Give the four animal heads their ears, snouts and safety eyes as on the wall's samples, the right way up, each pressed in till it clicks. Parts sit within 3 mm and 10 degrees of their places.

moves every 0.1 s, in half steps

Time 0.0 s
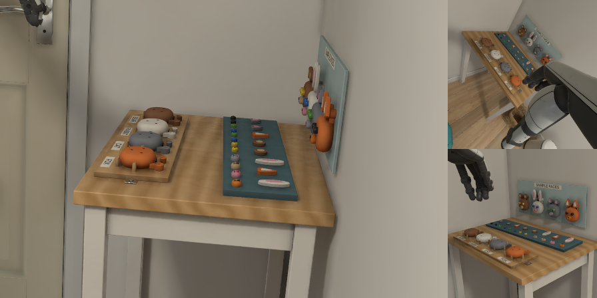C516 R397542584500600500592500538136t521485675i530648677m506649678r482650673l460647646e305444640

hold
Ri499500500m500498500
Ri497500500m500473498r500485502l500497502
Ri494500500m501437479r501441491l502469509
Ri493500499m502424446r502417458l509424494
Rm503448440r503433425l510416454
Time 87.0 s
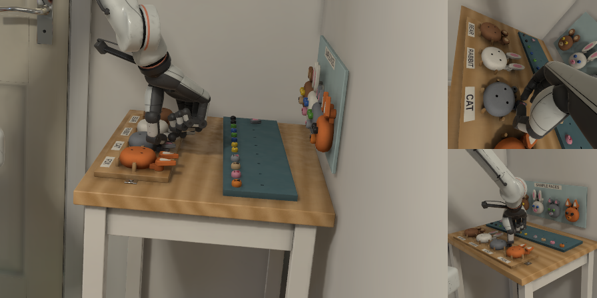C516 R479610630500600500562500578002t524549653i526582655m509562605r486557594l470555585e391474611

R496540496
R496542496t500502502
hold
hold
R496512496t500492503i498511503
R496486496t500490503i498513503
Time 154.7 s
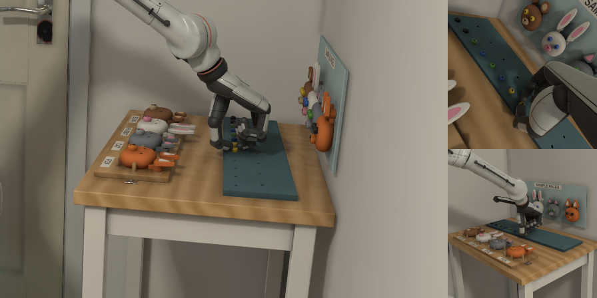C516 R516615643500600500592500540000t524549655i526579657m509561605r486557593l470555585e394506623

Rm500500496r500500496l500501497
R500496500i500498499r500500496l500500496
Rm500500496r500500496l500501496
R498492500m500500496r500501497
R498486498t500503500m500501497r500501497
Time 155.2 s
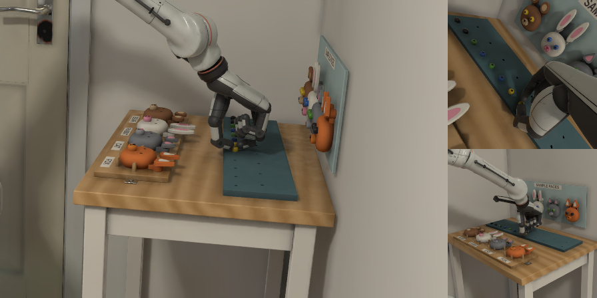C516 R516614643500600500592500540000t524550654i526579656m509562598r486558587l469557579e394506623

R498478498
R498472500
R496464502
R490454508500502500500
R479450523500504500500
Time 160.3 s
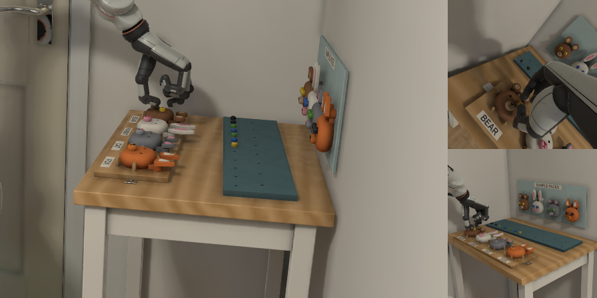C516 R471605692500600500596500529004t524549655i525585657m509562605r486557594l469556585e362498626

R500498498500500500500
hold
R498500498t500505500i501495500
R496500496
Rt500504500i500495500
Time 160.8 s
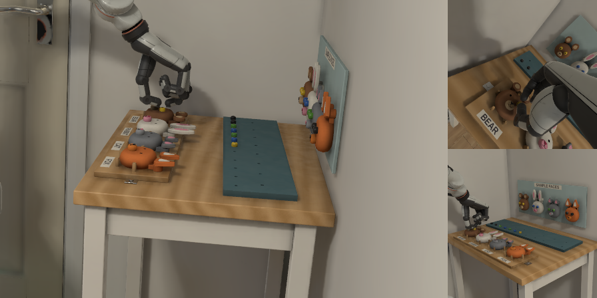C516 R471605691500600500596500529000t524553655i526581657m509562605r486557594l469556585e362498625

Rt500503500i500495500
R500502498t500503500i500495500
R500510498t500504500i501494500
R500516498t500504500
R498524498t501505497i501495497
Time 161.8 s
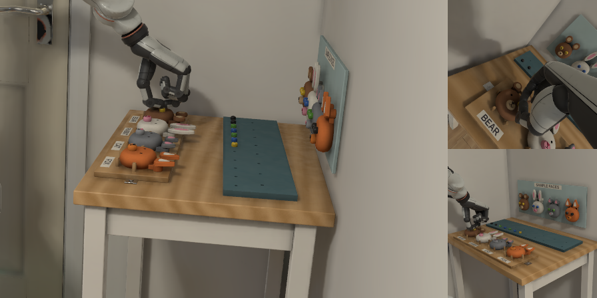C516 R472607692501600501596499529000t524559651i527573653m509562598r486557588l470557579e363498626

Ri505476486m500500496r500501496l501501497
Rm500500496r500501496l500501497
R496520496t501490503i498511504m500500504r500500504l500499503
R496496496t501488503i498513504
R504482496t501487503i498514504
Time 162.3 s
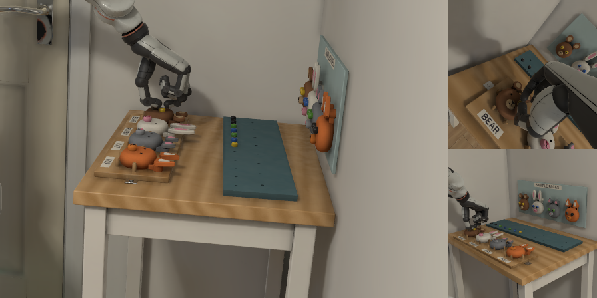C516 R471606691500600500596500529000t525551653i526583656m509562600r486557589l470556581e363498626

R518476493500496500500i499509502m499500503r500500503l500500502
R538482491500494500500m499500503r500500503l500500502
R560490490500496500500i499500500m500500503r500500503l500500503
R578496487500496500500t500501500m500500503r500500502
R590498485500494498500i500499500l501499502
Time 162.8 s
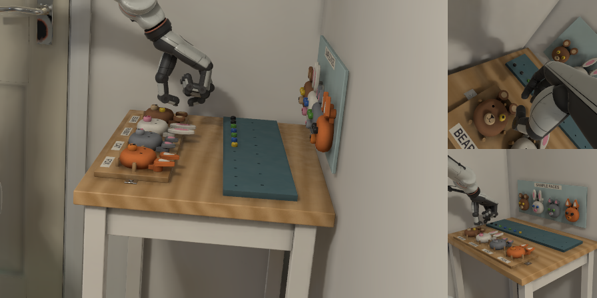C516 R486603689499600500594501533007t525546654i525588657m509562604r486557593l469556584e370499629

R595500483502494498500
R595502483502496498500
R588508485500496498500
R582516485500496496500
R564526488502496496500
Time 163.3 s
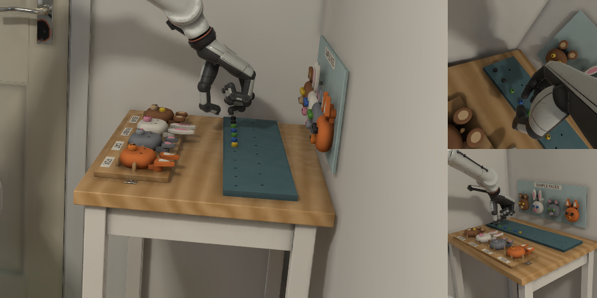C516 R510606685499600500592501538006t525547654i525588657m509562605r486557594l470555585e390505634

R536530493502494496500
R514524496
hold
hold
R498498500
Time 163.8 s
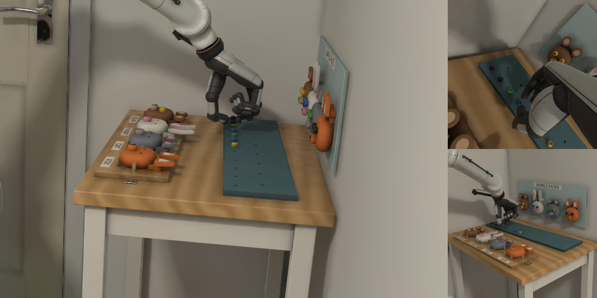C516 R514610685500600500592500540006t525547654i525588657m509562605r486557594l470555585e395507635

R500498500500500500500
hold
hold
R504504500
R510508502
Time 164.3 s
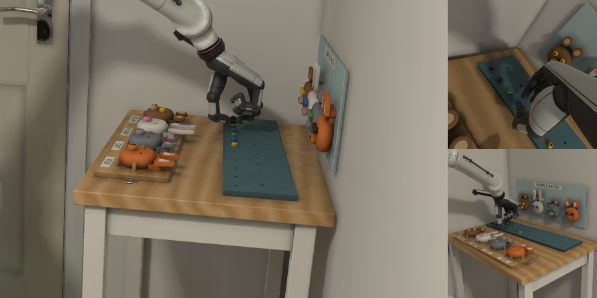C516 R515611685500600500592500540006t525547654i525588657m509562605r486557594l470555585e395507635

R510514502
R506514500
R502514500
R498512500
hold
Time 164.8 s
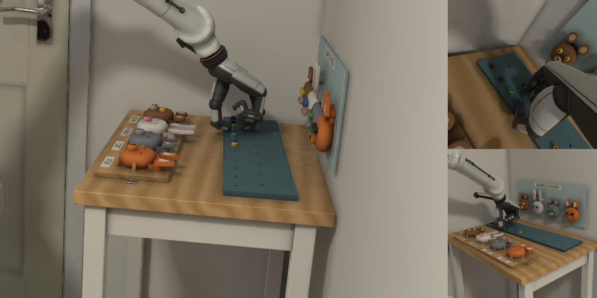C516 R516615685500600500592500540006t525547654i525588657m509562605r486557594l470555585e398509636

hold
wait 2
Rt500502500i500498500
R500500498t499504500i500496500
Ri500495500
Rt500503500i501495500
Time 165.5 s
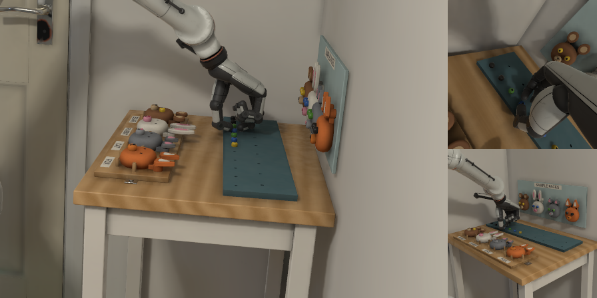C516 R516615685500600500592500540001t524550654i525584657m509562605r486557594l470555585e398509636

Rt501498500i501495500
Rt500498500i500495500
Rt500498500i500495500
Ri501494499
Rt500502500i500499499
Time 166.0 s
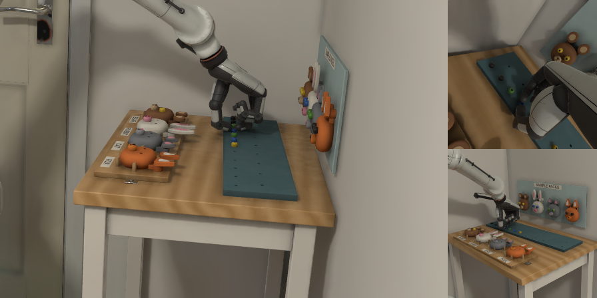C516 R516615685500600500592500540001t524548655i526577657m509562605r486557594l470555585e398509636

Rt500504499i500499498m500500498r500500498l500501497
Rm500500496r500500496l500500496
R500496498i500497499m500500495r500500496l501500496
R500494498m500500495r500501496l500501497
R498488498
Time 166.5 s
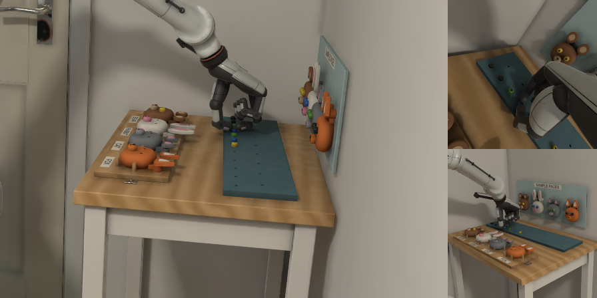C516 R516615685500600500592500540000t524549655i526578657m509562599r486557588l470556580e398509636

R498482500t501503499m500500498r499501497l500501498
R500476500
R498470498
R490456494
R478446489500502500500
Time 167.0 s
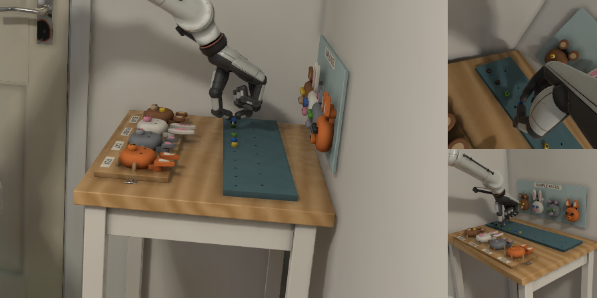C516 R515606684500600500592500540000t524549655i526578657m509562598r486558586l469557578e395507635

R453450476500504500500
R427460462500504500500
R410474455500504500500
R404488451500504502500
R402498449498504504500
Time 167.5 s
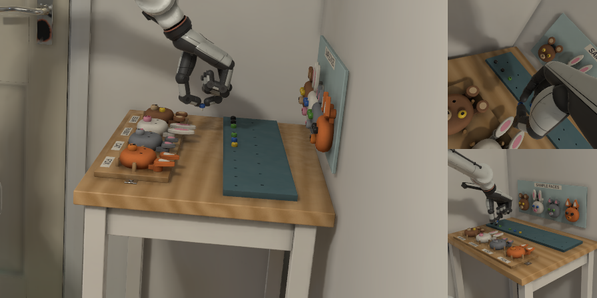C516 R493599674501600501593498536000t524549655i526578657m509562598r486558586l469557578e374500628

R402500451498504504500
R406504453
R414508457498502502500
R435512466498504502500
R455516478
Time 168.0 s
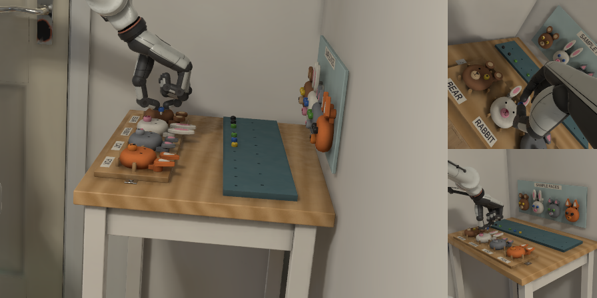C516 R472600663502600501594498533000t524549655i526578657m509562598r486558586l469557578e350498620

R478512489498502504500
hold
hold
hold
hold
hold
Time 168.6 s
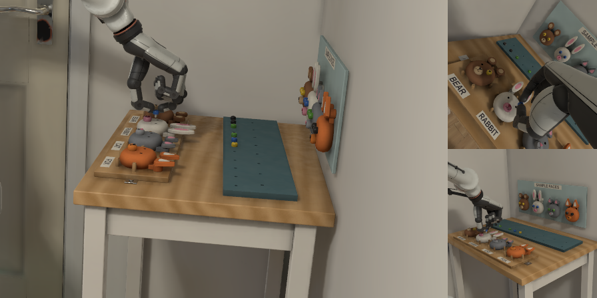C516 R470602662500600500595500532000t524549655i526578657m509562598r486558586l469557578e349498620

hold
R500500500
hold
Rt500504498i500498499m500500499
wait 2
R502508500498500504500
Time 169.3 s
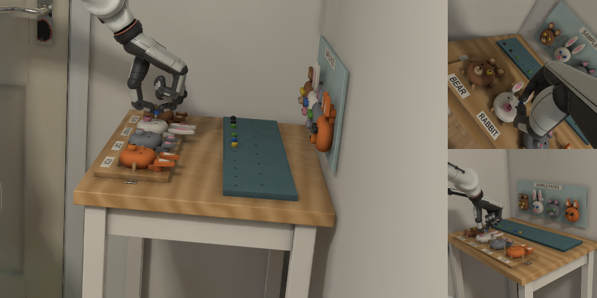C516 R470602662500600500595500532000t524550654i526578657m509562597r486558586l469557578e349498620

R502516500496500506500
R502516500
R500510500498500502500
R500510498
R500510498
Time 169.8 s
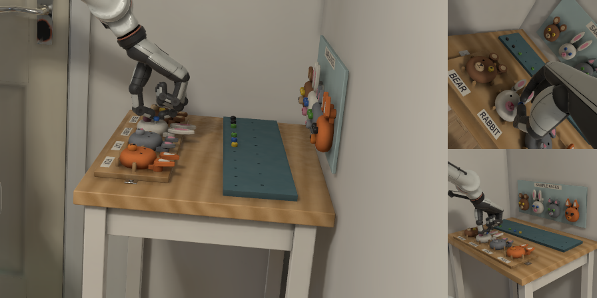C516 R470606662496600497595504532000t524550654i526578657m509562597r486558586l469557578e353498621

R500506498
hold
R500500498
hold
hold
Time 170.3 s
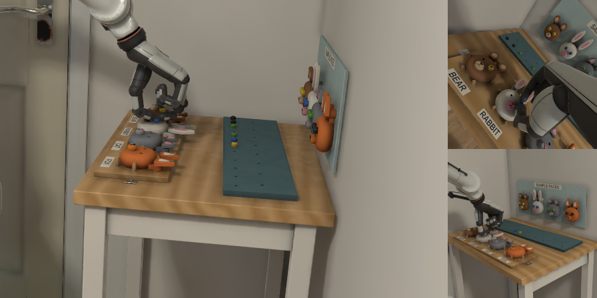C516 R471606662497600497595504532000t524550654i526578657m509562597r486558586l469557578e353498621

R500498498
hold
Rt501502499i500499499
R500500500t500501500i500499500
Rt500499500i500501500
Rt500498500
R500496498t500497500i500503500
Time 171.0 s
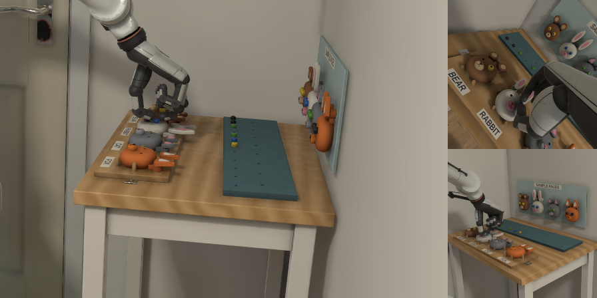C516 R471606662497600497595504532000t524549654i526579657m509562597r486558586l469557578e353498621

R498492498504500496500i499506500m500500503r500500503l500499502
R498488498506500492500t500501500m500499505l501498503
R498490498m500499505r500499504l501498504
Rm500500503r500500503l501500502
Rm500500503r500500503l500500502
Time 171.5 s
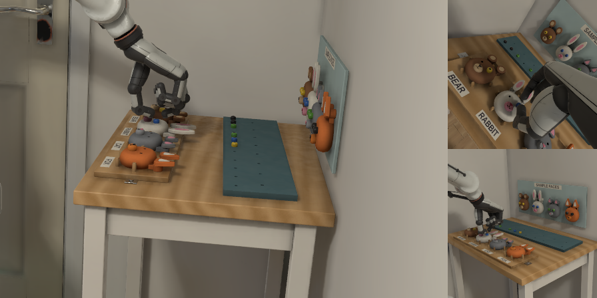C516 R471604662500600500595500532003t524548654i525585657m509561602r486557591l470555582e350498620

Rm500501503r500500503l500500502
Rt500503500i500496499
R496500498500498500500t500505500i501494499l501500501
R494500496
Rt500503500i501495500
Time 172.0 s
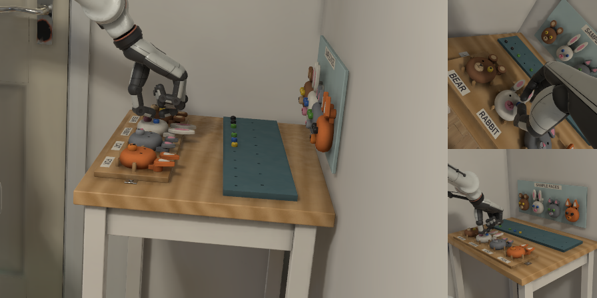C516 R470605662500600500594500533000t524553654i526580656m509562605r486557594l470555584e350498620

R498500498t500503500i500495500
R500508498t500503500i500495500
R500514500t500504500
R498520500t500504500
R496526498t501504498i501496498
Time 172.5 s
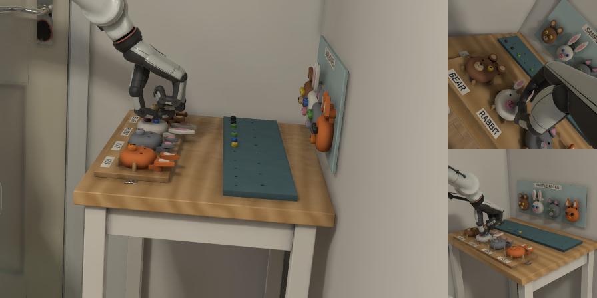C516 R470606662501600500594499533000t524557654i527575656m509562605r486557594l470555584e350498621

R496532498t503514492i503486492m500500497r500501497l500501497
R496536498t504523486i505477486m500499495r500500496l501500496
Rt504526485i505476485r500500496l501501496
R494530498t505526486m500500495r500500496l501501496
Rt500497503i499503504m499501505r500500504l500500504
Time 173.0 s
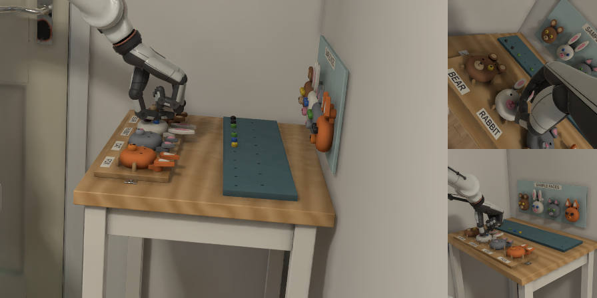C516 R471607662501600501594499533000t524558651i527573653m509561599r486557589l470556579e351498621

Rt500499503i499501504
hold
R494526498t500493504i498510504
R494508498t501487504i498513504
R496488498t501485505i498514504
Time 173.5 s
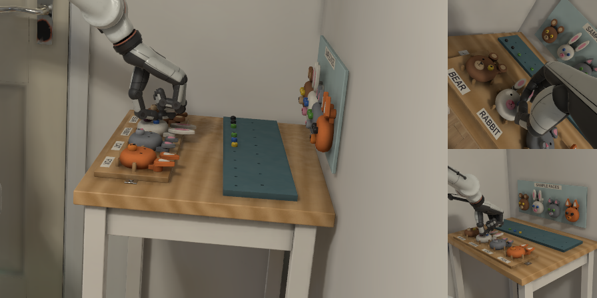C516 R470607662500600500594500533000t524555652i527579654m509562605r486557594l470556584e351498621

R508480500500512502500t500485505i498511503
R528476501500524500500t499498501i499503501
R552486504500528500500t500503499i500499500
R572492506500528500500
R584498505498528500500t500503499
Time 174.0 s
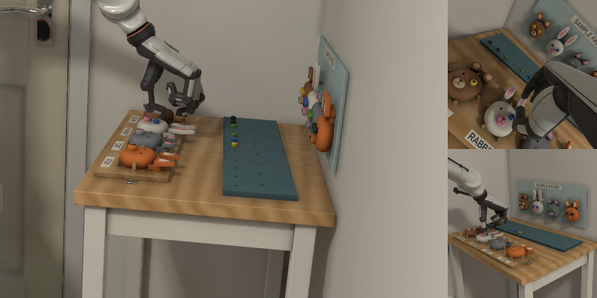C516 R480603662499600501599501514008t525545655i525587657m509562605r486557594l470556584e358498623

R594498507498528498500
R596500507500528498500
R596504507500528496500
R588514505498528496500
R576522505498530498500
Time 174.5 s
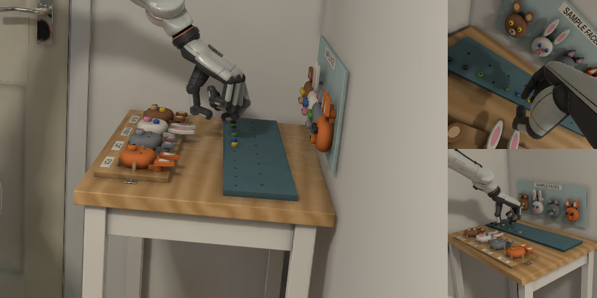C516 R506604664499600501599501487006t524547655i525587657m509562605r486557594l470556584e382502631

R550528504500530496500
R526530501500526496500
R510518500498516496500
hold
hold
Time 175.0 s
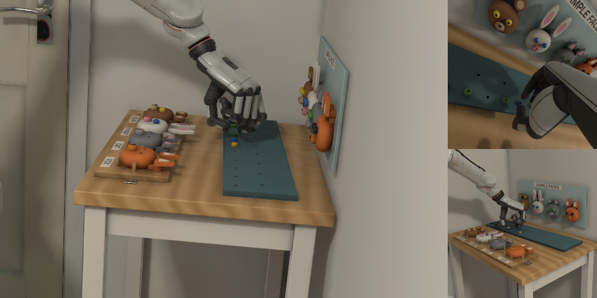C516 R514610665500600500595500468006t524547655i525587657m509562605r486557594l470556584e392506636

hold
hold
hold
R504504494
R510508492
R508512492
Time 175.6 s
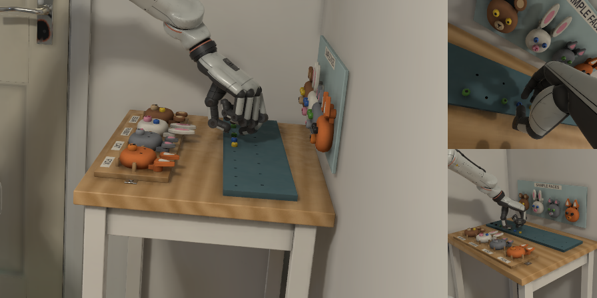C516 R515611664500600500595500469006t524547655i525587657m509562605r486557594l470556584e393506636

R504514496
R502516496
R500514498
hold
R498500500
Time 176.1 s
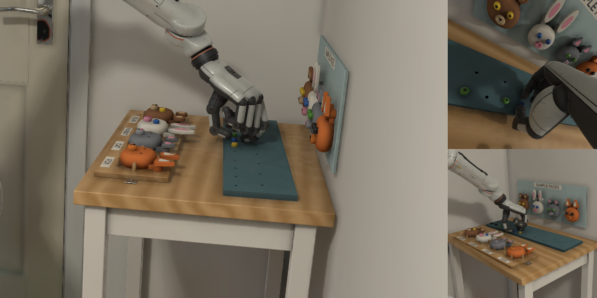C516 R516615664500600500595500469006t524547655i525587657m509562605r486557594l470556584e395507636

hold
hold
Rt500504500i500494500
hold
Ri501494500
Rt500503500i501494500
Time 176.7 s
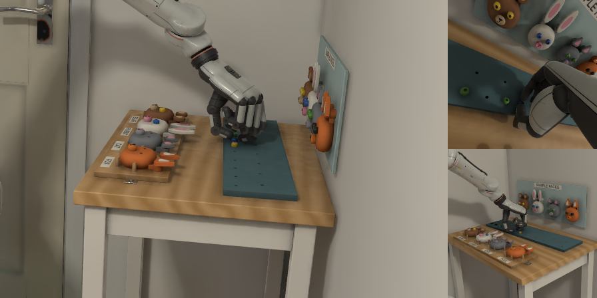C516 R516615664500600500595500469000t524550655i526581657m509562605r486557594l470556584e395507636

Rt500498500i501494500
Rt500499499i500499499
Rt500502498i500498498m500500498r500500498l500500499
Rm500500496r500500496l500500497
Rt500504499m500500495r500500496l501500496
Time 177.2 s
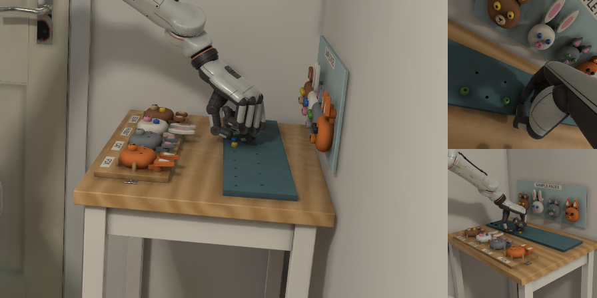C516 R516615664500600500595500469000t524549654i526579657m509562602r486557591l469556582e395507636

R498496498m500500495r500500496l501501496
R498492498t501503499m500500496r500501497
R498486498r500501497l500501498
R500478500
R500472500
